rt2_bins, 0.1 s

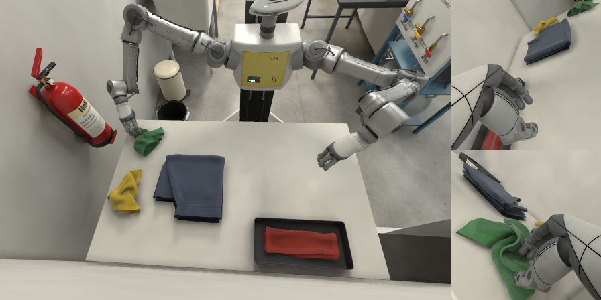R 401 -641 30, 38 18 -91, 82 39 42, 29, tips 15 28 135, 25 74 135, 6 73 135, -11 73 132. L 617 223 193, 5 -9 -99, -47 88 -11, 32, tips 15 -27 134, 25 -75 135, 7 -75 135, -12 -75 131. Base. Camera 991 -107 919, -48 -7 -87, -6 100 -4

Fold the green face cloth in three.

0 127 128 128 128 128 128 207 128 129 128 128 127 128 128 127 128 128 127 128 128 128 128 128 128 128 177 128 128 128 128 128 128 128 128 128 128 128 128 128 128 128
